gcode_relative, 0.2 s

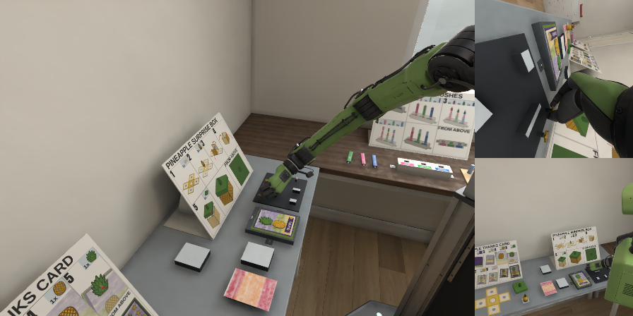R 285 -569 25, 52 -49 -70, 72 69 5, 2, tips 15 34 125, 16 60 127, 6 43 74, -10 40 66. Camera 745 150 728, -38 -76 -53, -89 45 -2

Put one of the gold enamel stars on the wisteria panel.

G91 G1 X0.0 Y0.0 Z0.0 A0.0 B0.0 C0.0 S0.0
M100 (thumb) 0.1 1.8 -1.6
M100 (index) 0.5 -1.8 -1.3
M100 (middle) 0.3 0.0 -1.7
M100 (ring) 0.0 -0.1 -1.0
